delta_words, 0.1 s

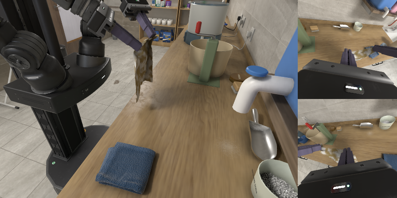R -34 158 508, 76 64 15, 11 10 -99, 2. L 13 158 647, 51 63 -58, -69 -11 -72, 2. Camera 1296, 1 58 82, 100 -2 0

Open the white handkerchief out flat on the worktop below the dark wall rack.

R left 5 up 2 away 2 ccw 2 tipleft 2 open 3 L left 8 up 1 away 4 tipaway 1 ccw 3 tipleft 2 open 1
